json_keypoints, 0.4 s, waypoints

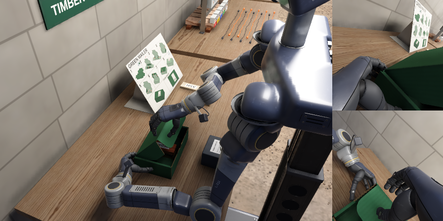R 390 68 1049, 26 13 -96, 86 42 29, 41, tips 16 18 124, 21 74 125, 4 74 125, -13 75 121, -28 77 110. L 462 114 903, -42 -78 -47, -88 48 0, 83, tips 15 2 124, 21 -96 125, 4 -96 125, -13 -96 122, -27 -93 108. Base. Camera 103 761 1767, 28 -72 -63, -93 -36 -1
{"right": {"points": [358.6, 52.2, 1164.1, 363.6, 54.9, 1040.3, 416.1, 80.9, 1058.2], "thumb": [15.6, 18.0, 124.3], "index": [20.7, 74.1, 125.1], "middle": [3.8, 74.4, 125.3], "ring": [-12.7, 75.2, 121.3], "little": [-27.5, 76.5, 109.5]}, "left": {"points": [512.6, 206.8, 958.8, 416.5, 138.3, 902.6, 507.5, 88.9, 902.6], "thumb": [15.2, 2.4, 124.1], "index": [20.6, -96.5, 124.9], "middle": [4.3, -95.7, 125.1], "ring": [-12.6, -96.5, 122.1], "little": [-26.6, -93.2, 107.6]}, "base": [0.0, 0.0, 0.000]}

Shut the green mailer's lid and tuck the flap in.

{"right": {"points": [355.2, 47.6, 1118.4, 370.5, 54.4, 995.9, 420.1, 79.1, 1017.9], "thumb": [14.6, 20.0, 124.3], "index": [20.7, 74.2, 125.1], "middle": [3.8, 73.7, 125.3], "ring": [-12.7, 75.0, 121.3], "little": [-27.5, 76.3, 109.5]}, "left": {"points": [513.3, 205.9, 958.2, 417.5, 137.3, 902.0, 507.7, 88.2, 902.0], "thumb": [15.3, 2.3, 124.1], "index": [20.8, -95.5, 125.1], "middle": [4.4, -95.8, 125.1], "ring": [-12.6, -96.7, 122.1], "little": [-27.4, -96.6, 106.0]}}
